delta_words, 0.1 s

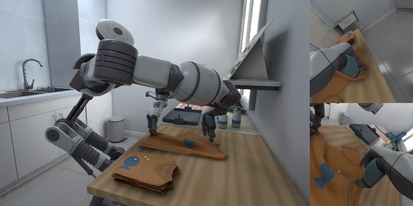R 267 311 805, 1 100 2, 1 -2 100, 57, tips 21 19 154, 30 96 155, 6 97 154. L -3 327 879, 0 100 -1, 29 1 96, 0, tips 20 -48 153, 30 -62 155, 7 -63 154. Base. Camera 358, 0 19 98, 100 -1 0

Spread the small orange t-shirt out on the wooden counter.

R left 2 down 11 away 2 ccw 2 open 1t500500500i500500500m500500500 L right 0t506465484i499524488m500511494
